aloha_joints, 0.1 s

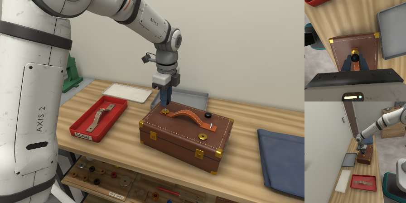R joints 0 20 102 0 58 -92, 566 1 967, -1 -1 -100, 100 4 -1, 24. Torso joints 423. Camera 58 -292 1355, 68 48 -56, 56 -83 -1
[-0.004, 0.353, 1.779, -0.007, 1.017, -1.601, 0.22, 0.423]

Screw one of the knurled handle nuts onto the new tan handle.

[-0.004, 0.367, 1.795, -0.007, 0.986, -1.601, 0.00, 0.423]
